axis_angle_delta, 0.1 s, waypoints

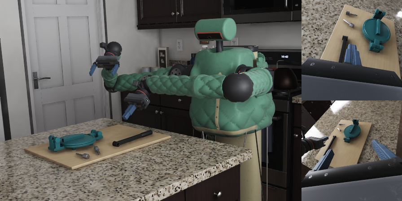R 580 -379 1205, 78 35 -51, 42 -91 2, 110. L 707 -98 1037, 81 0 -59, 0 -100 0, 0. Base. Camera 1943 1149 1427, -74 -65 -18, -66 75 -4

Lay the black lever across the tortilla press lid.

right position: 0.0 0.0 0.0; rotation: -0.80 -0.59 0.11 0.1
left position: -0.4 0.5 -1.6; rotation: -0.65 -0.72 0.26 0.1; gripper: 3.6
base: 0.0 0.0 0.0
